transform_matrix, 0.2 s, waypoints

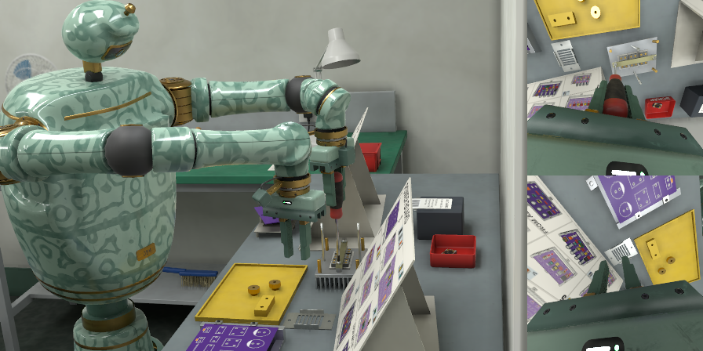R 545 6 174, -1 -1 -100, -100 -7 1, 25. L 507 226 208, 1 0 -100, 2 100 0, 29. Base. Camera 1336 -1172 754, -56 78 -29, 82 56 -8
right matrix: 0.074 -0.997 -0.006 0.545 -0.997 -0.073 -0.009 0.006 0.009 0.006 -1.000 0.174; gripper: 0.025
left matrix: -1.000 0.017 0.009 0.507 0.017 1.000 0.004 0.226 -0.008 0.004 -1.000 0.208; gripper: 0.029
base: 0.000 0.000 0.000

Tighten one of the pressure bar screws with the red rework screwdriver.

right matrix: 0.073 -0.997 -0.004 0.545 -0.997 -0.073 -0.010 0.007 0.009 0.005 -1.000 0.174
left matrix: -0.995 -0.097 0.007 0.507 -0.097 0.995 0.005 0.228 -0.008 0.004 -1.000 0.231; gripper: 0.019
